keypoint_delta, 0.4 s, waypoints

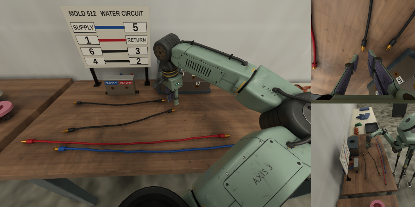R 89 335 426, 21 97 11, -47 0 88, 25. Base. Head -2 40. Camera 417, 0 64 76, 100 0 0

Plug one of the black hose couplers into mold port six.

R476495498501500478508500504 B500500500
